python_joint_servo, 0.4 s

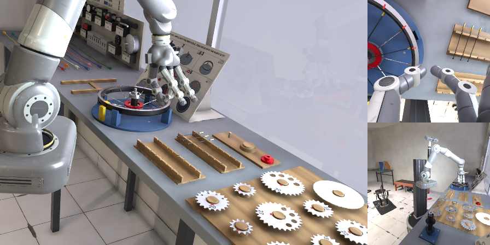R joints -37 17 16 105 -35 67 95, 426 367 131, 16 -6 -99, 59 -80 14, 6, tips 0 -16 176, 30 117 163, 0 13 179, -30 124 157. Torso joints 680. Base. Camera 231 -864 552, 21 90 -38, 98 -16 15
arm.servo_j([-0.637, 0.293, 0.275, 1.839, -0.604, 1.161, 1.664])
arm.gripper.move(0.006)
arm.move_thumb(0.000, -0.016, 0.176)
arm.move_index(0.030, 0.117, 0.163)
arm.move_middle(0.000, 0.013, 0.179)
arm.move_ring(-0.030, 0.124, 0.157)
torso.move(0.680)
base.move(0.000, 0.000, 0.000)

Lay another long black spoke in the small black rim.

arm.servo_j([-0.521, 0.459, 0.195, 1.694, -0.576, 1.179, 1.565])
arm.move_index(0.030, 0.121, 0.160)
